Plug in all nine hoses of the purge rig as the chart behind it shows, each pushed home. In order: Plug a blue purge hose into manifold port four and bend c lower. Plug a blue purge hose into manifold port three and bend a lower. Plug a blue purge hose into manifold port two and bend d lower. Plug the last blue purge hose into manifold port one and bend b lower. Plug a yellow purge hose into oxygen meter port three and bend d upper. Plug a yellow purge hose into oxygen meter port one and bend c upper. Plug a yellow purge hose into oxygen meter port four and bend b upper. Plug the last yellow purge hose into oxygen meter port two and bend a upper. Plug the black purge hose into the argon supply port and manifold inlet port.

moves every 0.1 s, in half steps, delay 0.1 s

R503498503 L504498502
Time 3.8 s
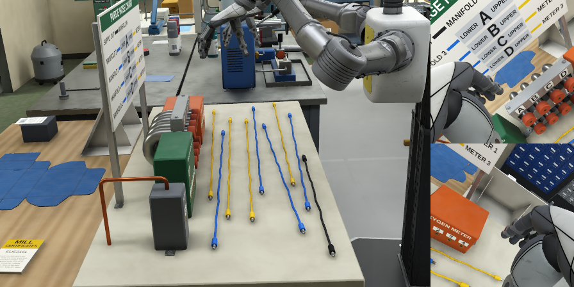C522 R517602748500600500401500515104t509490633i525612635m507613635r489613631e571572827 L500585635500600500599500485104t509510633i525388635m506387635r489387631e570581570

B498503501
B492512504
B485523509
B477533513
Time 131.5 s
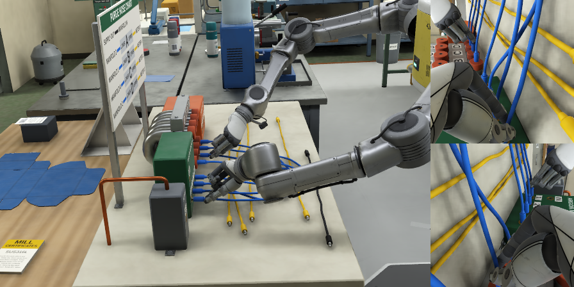C522 R487670649423564505498505400000t517540635i517560637m506547580r489544571e569595734 L485670574424565499497496400000t517460635i518441637m507453580r489456572e600616528

R473500512t502513496i502486496m500500497r500500497 L475498496t501488496i502515495m500500497
R470498509t502513496i502485495 L472498496t501487496i501516495m500500497r500500497
R467500506t501515495i502484494m500500497r500501497 L470500498t502486495i502517494m500500497r500499498
R467502506t502517495i502483494 L469500499t502485495i503518494r500499498
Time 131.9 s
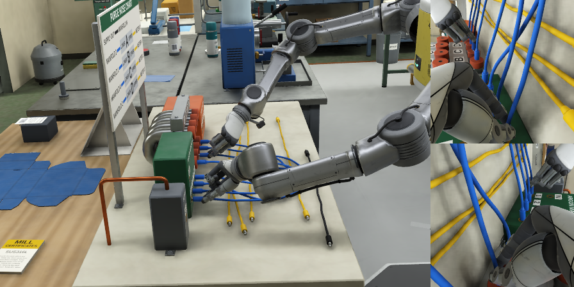C522 R485670650423564504498505400000t517539635i518557636m506547577r489544568e570597733 L483670573424565500497496400000t517460635i517442636m507453577r489456568e597616531

R467502503t502519494i502483494m500500497r500501498 L467500500t502483494i503518493m500500498
R469502502t502521493i503482493 L469502502t502481494i502519493r500500499
R470502501t503523492i504481492 L469502505t502480493i502520492r500500499
Rt503524492i504480492r500500499 L476500501t502479493i504521492m500500499
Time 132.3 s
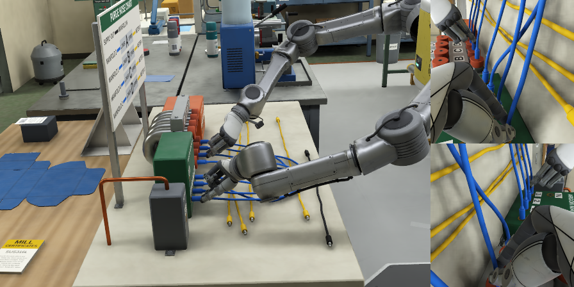C522 R484670649423564505498505400000t516538635i518556636m506547575r489545566e569597732 L482670574424565500497496400000t517460635i517442636m507453574r489455567e596616532

R474502508t503525492i504478491m501501499 L476502498t502480493r500500499
Rt503526491i504477490r500500499 Lt501486496i496515494
Rt503527490i504476489 Lt502485495i502517493
Rt503527490i504474489m500500499r500500499 Lt502483494i503518493
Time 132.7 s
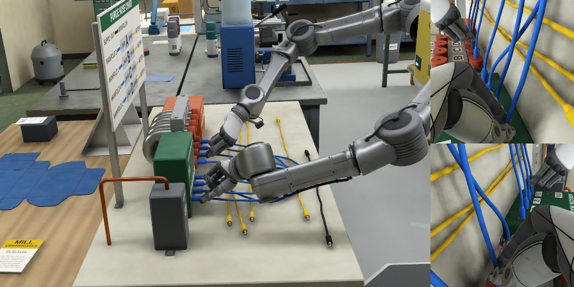C522 R484670649423564505498505400000t517539635i518557636m507548573r489545565e569597732 L482670574424565499497496400000t517460635i518442636m507453574r489456565e596616532

Rt504528489i504473488 Lt502481494i503519493
Rt504529488i504472487m500500499 Lt502480493i503521492
Rt504530487i505471486m500500499r500500499 Lt502479493i504522491
R476502506t504531487i506470486m500500499 L476498498t503478492i504523490
R481502507t504532486i506469485m500500499r500501499 L482498498t502477492i504524490m500500499r500500499
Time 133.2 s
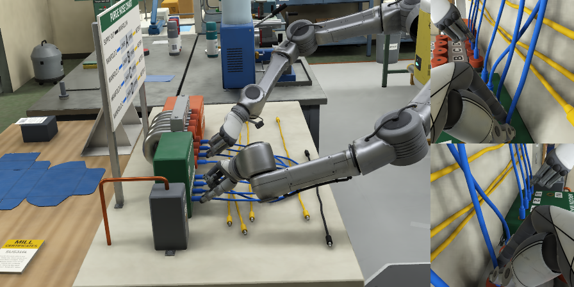C522 R484670649423564505498505400000t517540635i518557636m507548572r489545564e569597732 L482670574424565499497496400000t517460635i518442636m507453574r489456565e596616532

R489502505t504533486i506468484m500500499 L489498500t502476491i504526489
R493502504t504534485i506467483m500500499r500501499 L493498498t503475490i505527488
R498502504t504534485 L497498500t503476490
R500502503t503524490i504478490m500500502r500499502 L500498500t501484494i502518493m500500502r500500501
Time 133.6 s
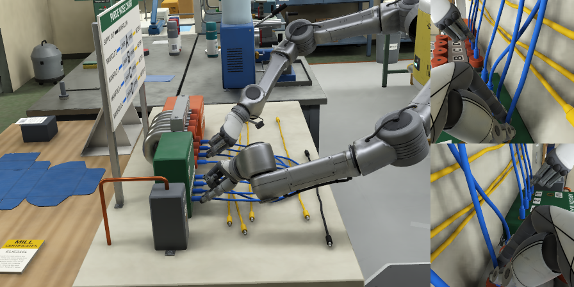C522 R484670649423564505497505400000t517540635i518557636m507548571r489546563e569596733 L482670574424565499497496400000t517459635i518442636m507453573r489456564e598616531

Rt500507497i500497497m500500506r500499505 L500498500t500497498i500502498m500500505r500501505
R503500503t499496499i499508499m499499508r500499506 L500498500t499505500i499492499m499500507r500501506
R504498502t499494499i499509499m499500506r500499506 L503496500t499506500i499491499r500501505
R508496500t499494499i499509499m500499503r500499504 L507492502t499506500i499491499
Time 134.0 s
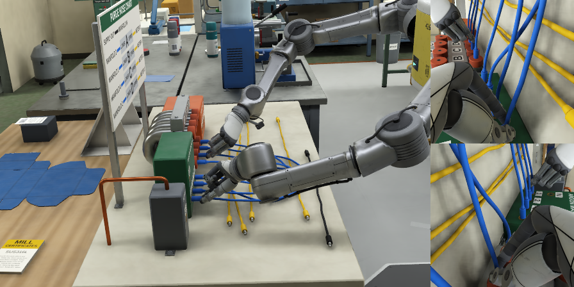C522 R484670649423563505497505400000t516538634i517561635m507547578r489545568e569596733 L482670574424565499498496400000t516462634i517438635m507453579r490457570e598616530

R511488500t499495500i499505500m500500502e497488497 L513488502i499495500m500500501
R516476502t500499500i500501500e497478503 L517478503t500501500i500499500
R518468502i500499501e497472506 L518468502t500499500
R518466502t500502500e494464500 L518464502
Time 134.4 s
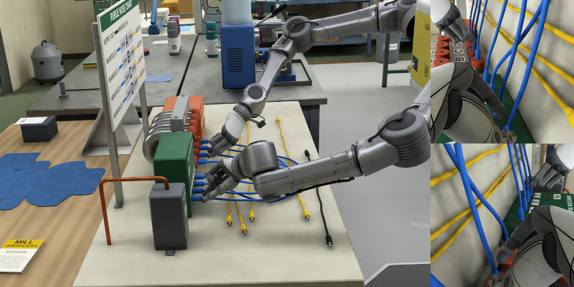C522 R486667649423563505497505400008t516533634i517567635m507547580r489544571e569590735 L484667574424565499498496400008t516467634i517433635m507453580r490457571e601613526

R516468502 L514466500
R507480502 L508480503
L504492502
hold
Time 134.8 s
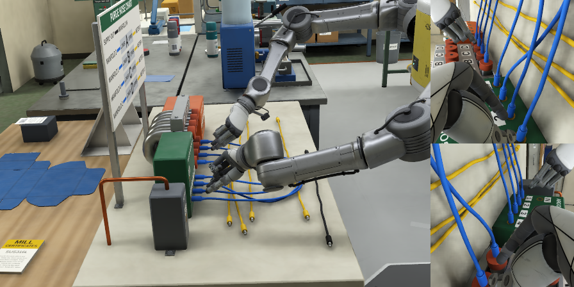C522 R489662649423563505497505400006t516534634i517567636m507547580r489544571e568584735 L486662574424565499498496400007t516466634i517433635m507453580r490457571e602609524

hold
R511492500499506501500 L508492503500494500500
R518486499499512501500 L517486503500488500500
R521482496499518501500 L523484503500480503500
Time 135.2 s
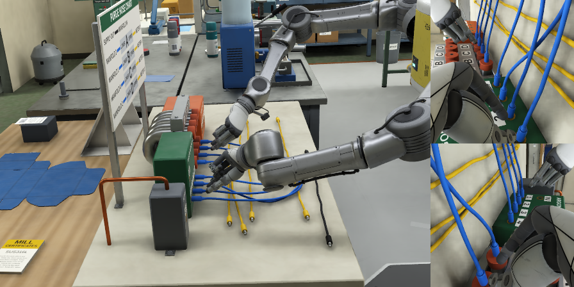C522 R489662649423563506495504400006t516535634i517567636m507547580r489544571e568583735 L487662574424565498500496400007t516466634i517433635m507453580r490457571e602609523

R524486496499524501500 L523484503500474503500
R523488498499526501500 L521486505501472501500
R520490498499528501500e493468457 L518490508501472501500e492466497
R517492500501526501500 L517492512501474501500e457390516
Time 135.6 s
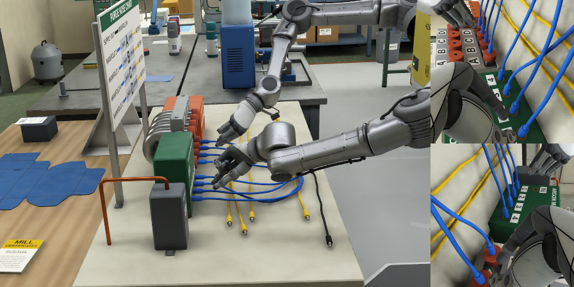C522 R493659649424563518479503402006t516535634i517567636m507547580r489544571e567575730 L491659574425564484518496402007t516466634i517433635m507453580r490457571e604598518

R516496499501522501500e497486473 L515496505503476500500e438350534
R511496500499518501500e498496472 L516488499501478501500e445366541
R511496500499518501500 L517498492497476500500e461412540
R513496505500520503500 L516498493499476499500e468450536
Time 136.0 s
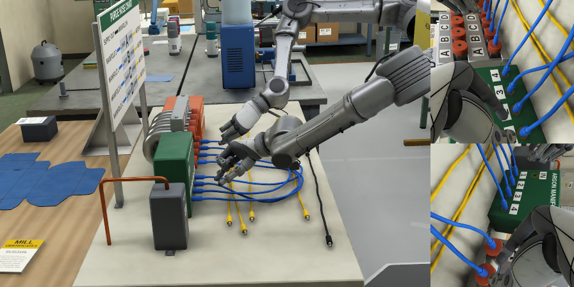C522 R496658649428562530463502407006t516535634i517567636m507547580r489544571e566571723 L493658575427563473534499406006t516466634i517433635m507453580r490457571e594574523

R517496512500528503500 L517500495500470500500e472466532
R518498527500534503500 L517500495500464503500e474480530
R518500546500534503500 L519504493497462503500e481502521
R515498563500534503500 L517502489497462503500e491518505
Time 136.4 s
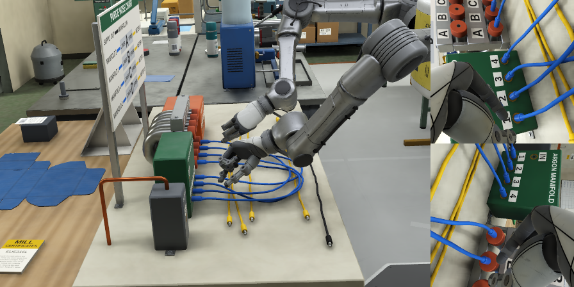C522 R499658652434561544445501417006t516535634i517567636m507547580r489544571e565570718 L497658572434562458554500416006t516466634i517433635m507453580r490457571e590564529

R515500577501536501500 L516502485500462503500e494532500
R514502588501536501500 L515502481500462503500e491532505
R513502598500534503500 L513504479498464504500
R511502605500532503500e506504541 L512502478497466503500
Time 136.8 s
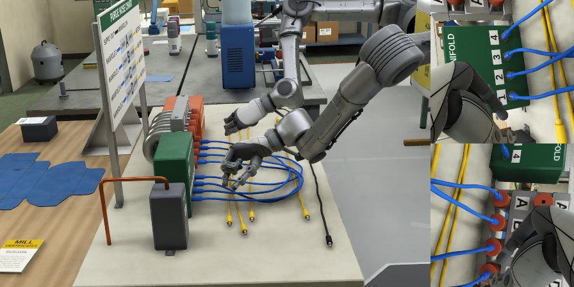C522 R503658671449561561423499436006t516535634i517567636m507547580r489544571e566570726 L501658566450561438578501438006t516466634i517433635m507453580r490457571e588569530

R511502608501532501500e507500543 L512502478497468503500
R513504606501530501500e509504541 L511504476500468503500
R513506606503530503500e510508543 L509506475500468503500
R510504606503532503500e511508544 L508506476498468504500
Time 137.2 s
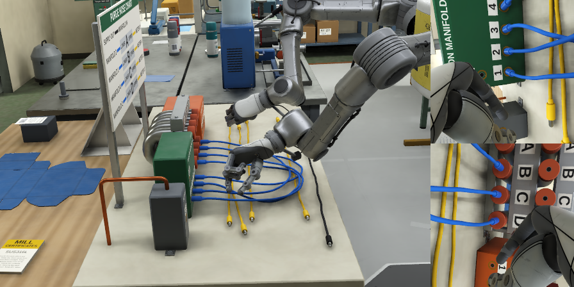C522 R505659692461560570412498453006t516535634i517567636m507547580r489544571e568570733 L503659561464560428590501456006t516466634i517433635m507453580r490457571e586570532

R510508606501532501500e512510541 L508508476498466504500
R508512605501534501500e510514534 L508512476499464501500
R508514602503534503500e510518534 L506514478499464501500
R509518591501532501500e508522523 L505516479497466503500
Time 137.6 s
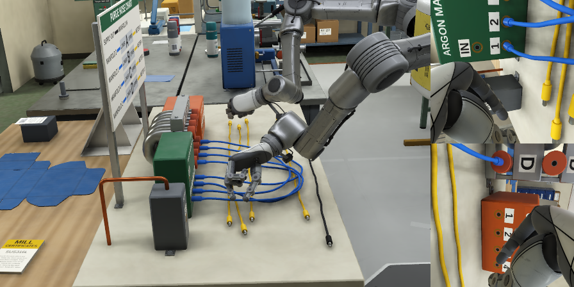C522 R508662719481559579402497479006t516535634i517567636m507547580r489544571e571572745 L506661553486559420599503484006t516466634i517433635m507453580r490457571e582574538

R506516574501530501500e505520517 L503516483497470503500
R505514555501524501500e503522509 L505518487499474501500
R503510538503516503500e499514501 L503512492499482501500
R504508521501510501500 L502508496499488501500
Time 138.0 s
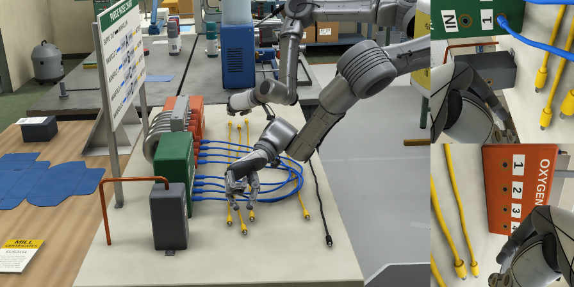C522 R509665733496558581400496498006t516535634i517567636m507547580r489544571e572575748 L507665549501557418600504504006t516466634i517433635m507453580r490457571e579578541

R504502507
L503498500
R503498500
hold
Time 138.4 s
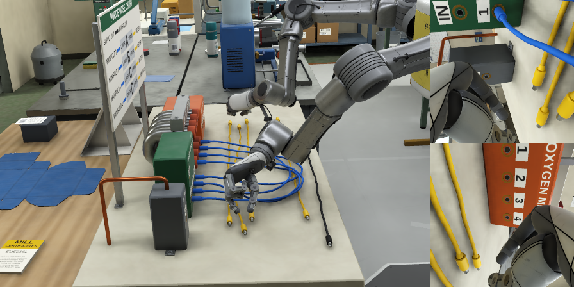C522 R510666736499558582400496502006t516535634i517567636m507547580r489544571e572576748 L507666549505557418599504509006t516466634i517433635m507453580r490457571e578580543

hold
hold
R500498500
L501498499
hold
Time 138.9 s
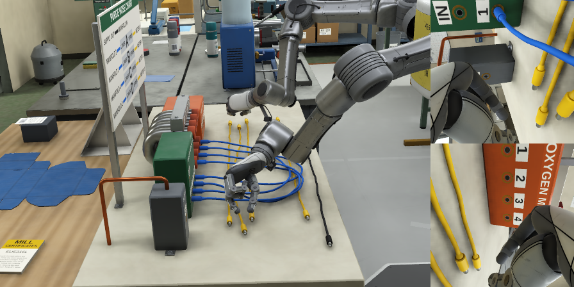C522 R510666736499558582400496502006t516535634i517567636m507547580r489544571e572576748 L507666549505557418599504509006t516466634i517433635m507453580r490457571e578580543

hold
hold
R503506500t500498500i500502500 L501506504
R504514499500498500500 L500514506501500501500
R506526497500494500500 L501524507501498501500
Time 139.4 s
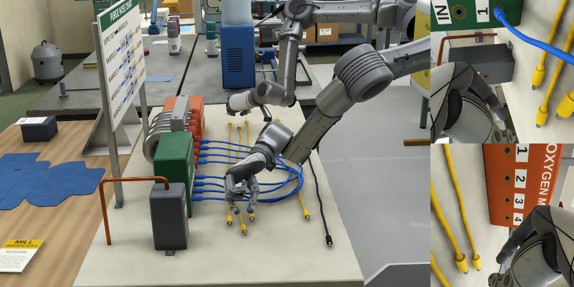C522 R510667735499558582400496502007t516534634i517567636m507547581r489544571e572577748 L507667549505557418599504509006t516466634i517433635m507453580r490457571e578582543

R506532497500494500500e503536503 L501532507
R503534500e504548504 L501536504
R503534503e503548500 L501534501
R504530502e502534496 L501526501
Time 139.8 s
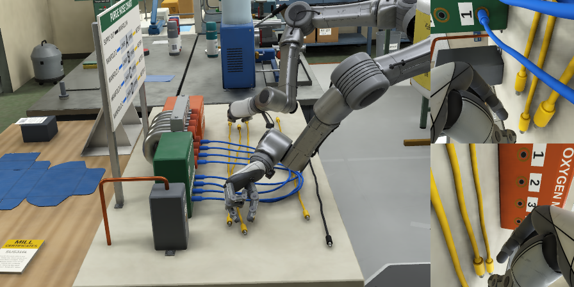C522 R510675735497557582400496499009t516533634i517568636m507547581r489544571e573585749 L507675550506557418599505510006t516466634i517433635m507453580r490457571e577587546

R503522500e500524494 L503520500
R503512500e499514493 L504512502
R503508500t500501500i500498500 L503508500t500498500
R503504503t501504500i500495500 Lt501495500i500503500
